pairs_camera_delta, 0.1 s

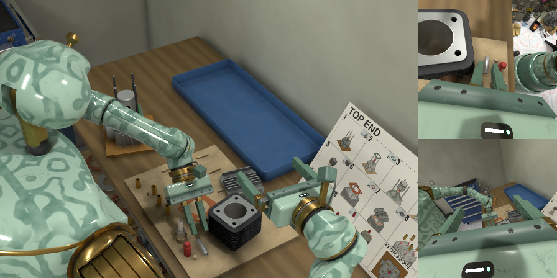R 115 61 1052, -44 -52 74, 90 -21 38, 110. L -24 217 1374, 28 96 -3, -92 25 -30, 19. Base. Camera 1109, -1 -77 -64

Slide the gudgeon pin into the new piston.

R: position x=+0 y=+0 z=+0 | L: position x=+3 y=+23 z=+13 rotation rx=+0.0 ry=+0.4 rz=+0.3 | base forward=+0 left=+0 turn_left=+0.0
